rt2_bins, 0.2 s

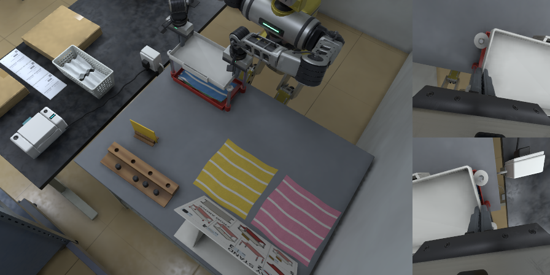R 314 -306 177, 0 0 -100, 7 -100 0, 3. L 295 -20 176, 0 0 -100, 7 -100 0, 3. Base. Camera 1001 428 1236, -34 -30 -89, -65 76 -1

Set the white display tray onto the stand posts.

0 128 128 130 128 128 128 255 128 128 129 128 128 128 254 128 128 128
